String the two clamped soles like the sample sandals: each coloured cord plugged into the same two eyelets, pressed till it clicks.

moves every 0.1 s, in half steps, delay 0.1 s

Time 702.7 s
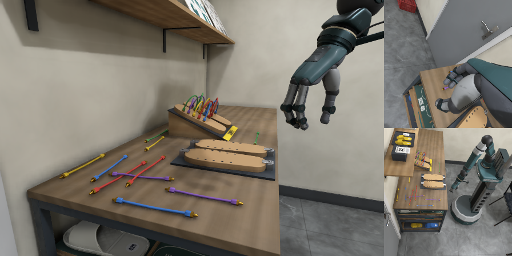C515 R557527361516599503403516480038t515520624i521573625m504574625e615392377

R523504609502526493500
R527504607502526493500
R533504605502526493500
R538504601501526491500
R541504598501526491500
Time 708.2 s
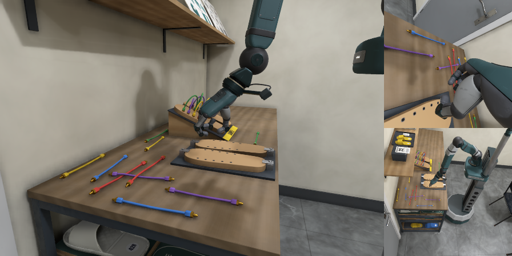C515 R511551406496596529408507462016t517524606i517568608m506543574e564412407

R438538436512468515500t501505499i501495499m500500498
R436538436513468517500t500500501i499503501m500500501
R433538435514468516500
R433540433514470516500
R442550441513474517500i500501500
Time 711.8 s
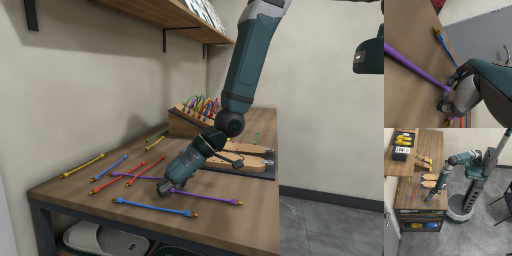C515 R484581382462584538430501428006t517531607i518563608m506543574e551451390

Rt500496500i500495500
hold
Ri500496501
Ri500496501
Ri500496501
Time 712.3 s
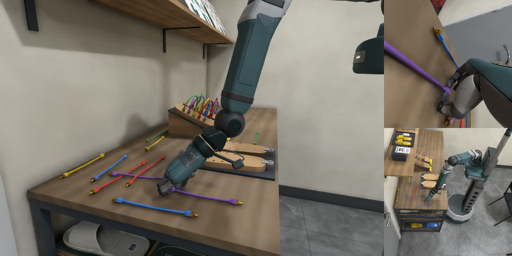C515 R484581382462584538430501428007t517528607i518557607m506543574e551451390

Ri500495500
Rt500501500i500499500
R503506503t500504499i500498499m500500499
Rt501506498i501497498m500500497
Rt501506497i501495497
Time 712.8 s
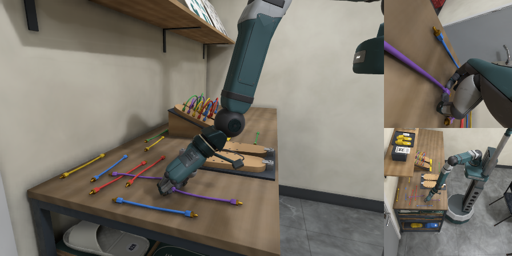C515 R484581382462584538430501428005t517529607i519555608m506543574e551451391

Rt500505498i501494498m500500497
Rm500500497
Ri501493497m500500497
Rm500500497
hold
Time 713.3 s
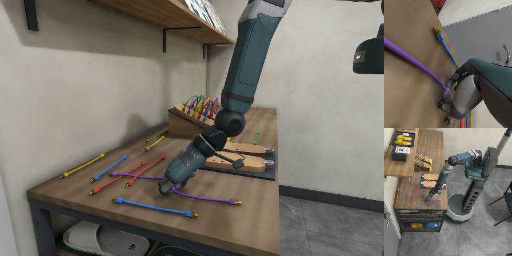C515 R484581382462584538430501428001t518533606i519555608m506543568e551451391

R501496502m500500497
R503480501
R504452500t499501499i501494497m500500497
R508422499t499499499i501495498m500501498
R514406497m500501500
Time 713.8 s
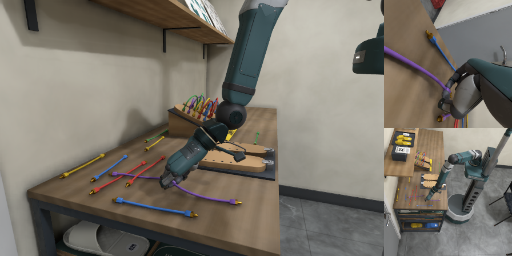C515 R485574382462584538430501428001t518533607i519555609m507544564e551446391

R519402495497502497500i501495497
R529402491490508495500t500502499i501495497
R538406488483514494500t500503499
R546408485478518493500t500504498i501494496m500500499
R552412485477522489500
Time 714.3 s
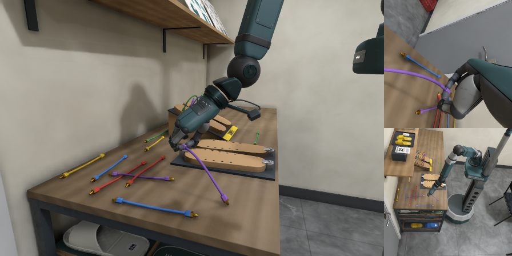C515 R494546379468590531424496435002t518532607i519555608m507544565e562416391

R559420497476524488500i501493496m500501498
R564428517480526486500t499503498
R567446541486526484500
R567468565492524484500
R564486581498522484500
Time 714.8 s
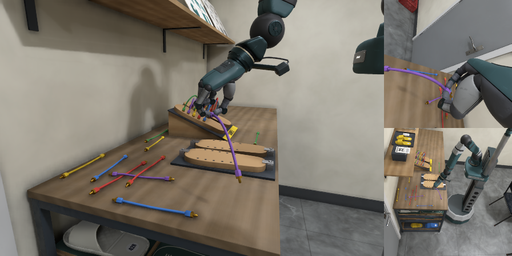C515 R510531383483596521412495452002t518533607i519555609m507545563e574400394

R560492587501522485500
R561494588501522485500
R561494590500524483500
R560494593498526484500
R560494593499526485500
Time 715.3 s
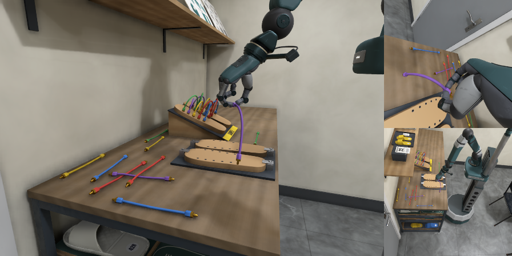C515 R529528407503598521404509474002t518533607i519555609m507545563e584390406

R557496592499526485500
R556496588499526485500
R548496578498524488500
R540498566498522490500
R532504558500518494500
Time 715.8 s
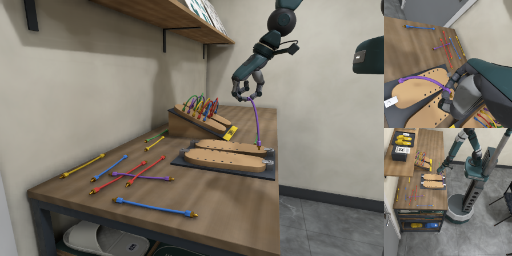C515 R543527427518597517402519496002t518533607i519555609m507545563e590387416

R528514558502514499500
R520528559506508504500t498500498i501494496
R511542560512504508500t499499499i501496497m500499501
R508552561515500512500i501495497m500499502
R507556564517500511500m500499503
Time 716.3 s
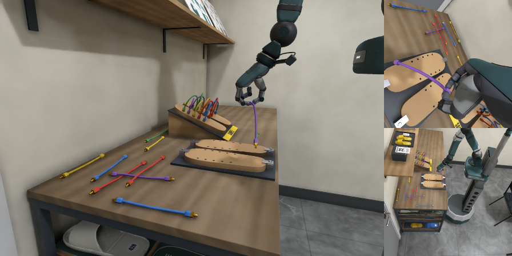C515 R548535441515596522401515504003t517531606i519554608m507545564e584393426

R509556569519500510500t499502499i501495497
R511556575521500509500m500500501
R511558575520500508500t499503499i501495497m500501499
R511562571519500506500t500503498i501494496m500501498
R511568564518500504500t500504498
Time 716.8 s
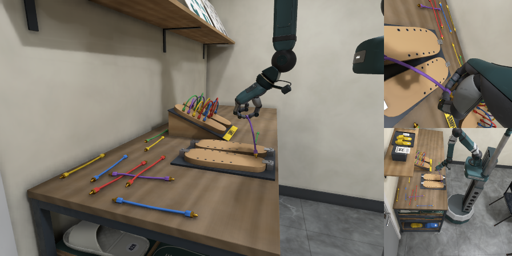C515 R550551460508592538400507505002t517532607i519554608m507545564e575411442

R510572556517500505500t500503498i502493496
R509576548515502505500m500500499
R506576540513502506500
R505570532510502505500
R505558524508502504500
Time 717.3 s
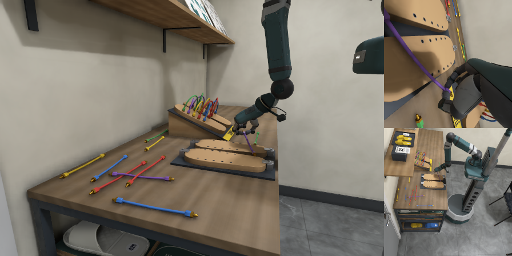C515 R552570473505587548400502507002t518533607i521555608m507545563e570434455

R503540514
R500518506t499500499i499495497
Rt500499499i499496497m500500501
R500500500m500499502
Rm500499503
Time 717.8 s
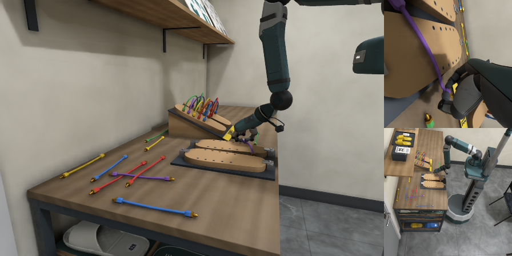C515 R552576475505586550400501508003t517531607i519554608m507545564e569440457

hold
hold
hold
hold
Rm500500501
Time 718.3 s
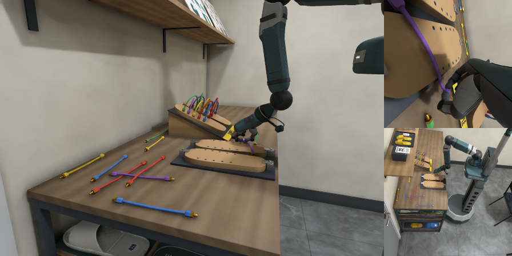C515 R552576475505587550400501508003t517531607i519554608m507544566e569440457

R500496500i500499500
R500478500t500499500i500501500m500500499
R500460500t500497500i500503500m500500499
R500468500t500494501i500505499
Rt499494501i498511500m500500504
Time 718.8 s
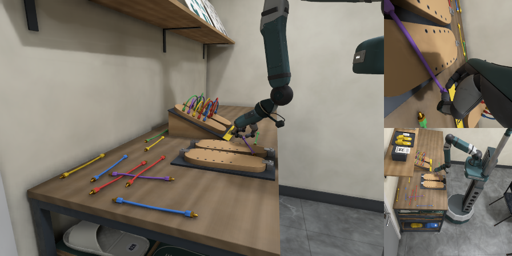C515 R552570475504586550400501508007t517528607i519557608m507544566e570434456

Rt500499500m500500506
R501500502m500500506
Rm500500505
hold
Rt500500501i500502502
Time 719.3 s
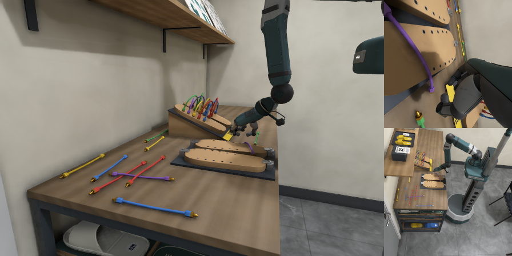C515 R552570475505586550400501508013t517527607i517566608m507544573e570434456

Rt501494508i500509510m499500512
Rt501480516i502524517m498514535
Rt501470516i502533513m499537547
Rt498469508i505528505m501558538
Ri506515500m502545518
Rt497490498i505505499m501527502
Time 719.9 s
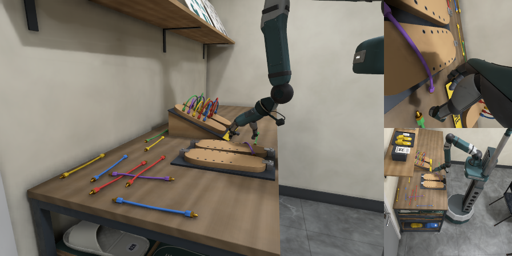C515 R552570475505586550400501508085t517495624i520603625m506587625e570434456

Ri502501500m500512499
Rt499498500
hold
hold
hold
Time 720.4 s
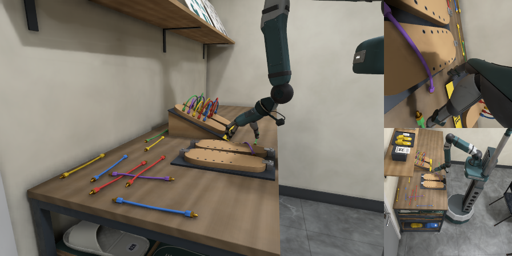C515 R552570475505586550400501508096t515488623i524605624m506606625e570434456

R501490491500506513500t500510501i500494501m500494500
R505482483502510523500t500516501i500488501m500488500
R506480481501510525500t500515501i500487501m500488500
R506482481501508525500t500512500i500489500m500488500
R506482481502508527500t500513500i500489500m500488500
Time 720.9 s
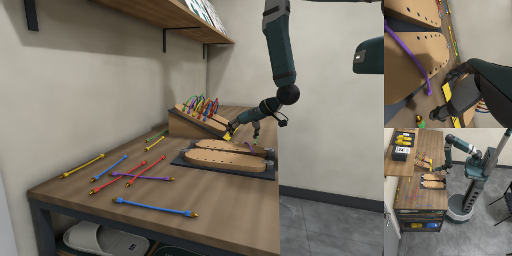C515 R552566472495586550402486514075t515503624i524593626m506594625e569437456

R504482482502508527500t500512500i500490500m500488500
R504488488t500506500i500489500m500489500
Rt500503500i500496500m500495500
R500500500501500502500t500502500i500496500m500496500
Rt500504500
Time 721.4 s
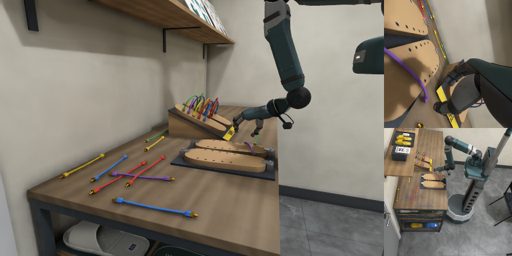C515 R553563469485584552406472518049t515515624i523579626m506579625e568440455

Rt500501500
Rt500506499i500496499m500496499
Rt500499500i500499500m500499500
hold
hold
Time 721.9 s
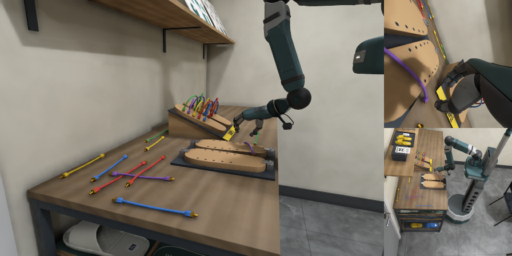C515 R552563469484584552406471518042t515519624i523576625m506576625e568441455

R503524501502498495500t500511500i500489500m500489500
R505546502504496492500t500505500i500497500m500498500
R501552504504496494500i500496500m500497500
R500544506t500504500i500495500m500495500
R498534507502500499500t500504500m500495500
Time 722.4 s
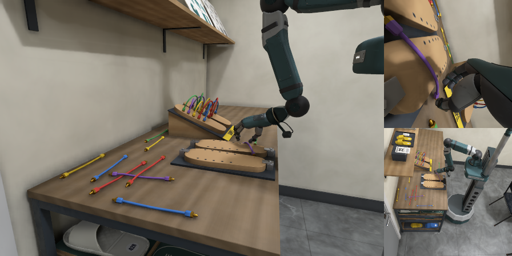C515 R553573470486583554404475515032t515523624i524570626m506571625e567450457

R499524509500502500500t500504500m500495500
R500514506t500504499i500496499m500498499
R499504503t501512497i499494498m500495498
Rt502517495i499491497m500492497
hold
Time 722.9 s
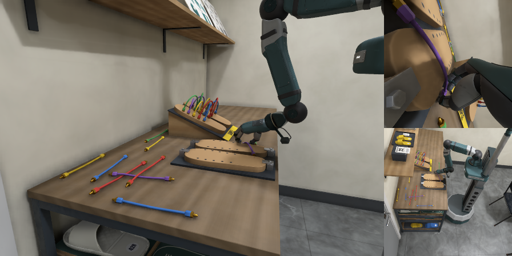C515 R553576471487583554405475516015t515533623i523562624m506564624e567453458

Rt499497502i501499501m500499502
Rt499492503i501504502m500503502
Rt500499501i500501500m500499500
Rt501511497i499494499m500494498
Rt501513496i499493498m500493498
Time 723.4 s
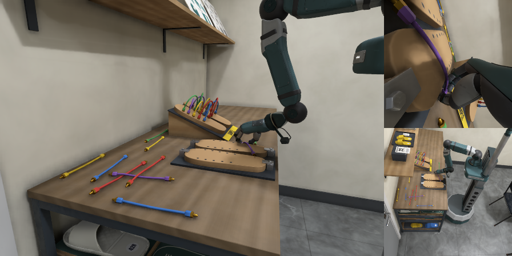C515 R553576471487583554405475516008t516537623i523559624m506560624e567453457

Rt499495501i501498501m500500501
Rt500499501i500501500m500500501
Rt500506499i499498499m500497499
Rt501511497i499497498m500495498
Rt500507498i500498499m500497498
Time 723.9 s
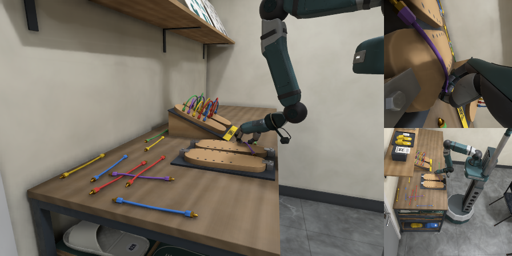C515 R553576471487583554405475516005t516539623i523558624m506559625e567453457

Rt500507498i500497500m500496499
hold
Ri499497499
Rt500507498i499496499m500495498
hold
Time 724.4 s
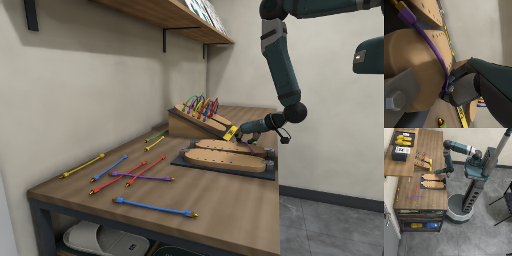C515 R553576471487583554405475516004t516539623i523557625m506559625e567453457

R497484499497500499500
R494456496493500498500
R486434492486502497500
R477422485474506493500
R472418481466508489500
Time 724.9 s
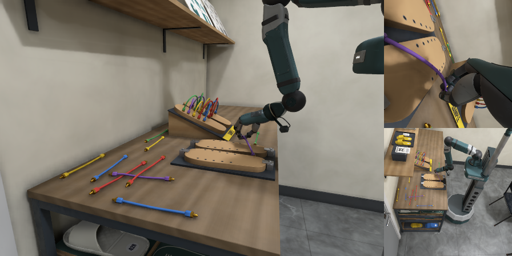C515 R551566469489587547404478519004t516539623i523557625m506559625e568443456

R469416480465510487500t501509497i499496498m500494498
R462418473467510487500t501510497
R455422465467508487500t501511496i499495498m499493497
R442438453471502485500t501512496
R428460439478494487500t501512495i499494498
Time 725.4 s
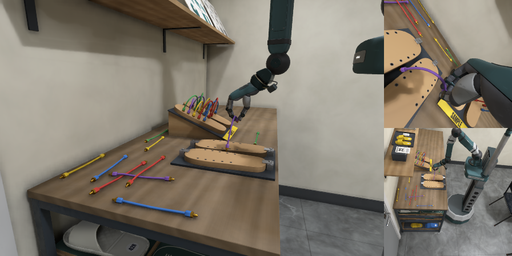C515 R540544459504598517405499530003t516539623i523557625m506559625e577405439

R419482432486488490500
R415494427491484493500
R416500424491484493500
R418504424491484493500
R428516433491492499500
